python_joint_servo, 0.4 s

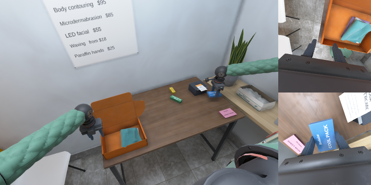R joints 66 69 -91 106 75 -70 -28, 668 -461 83, 0 0 -100, 92 -38 0, 59. L joints 100 77 -120 115 83 -71 34, 622 493 196, 0 0 -100, -9 -100 0, 50. Torso joints 816. Base. Camera 100 354 856, 74 -22 -64, -38 -92 -12
right.servo_j([1.155, 1.204, -1.587, 1.853, 1.301, -1.219, -0.481])
right.gripper.move(0.059)
left.servo_j([1.744, 1.341, -2.087, 2.016, 1.451, -1.235, 0.597])
left.gripper.move(0.050)
torso.move(0.816)
base.move(0.000, 0.000, 0.000)

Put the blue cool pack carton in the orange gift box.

right.servo_j([1.161, 1.207, -1.580, 1.865, 1.306, -1.233, -0.476])
right.gripper.move(0.057)
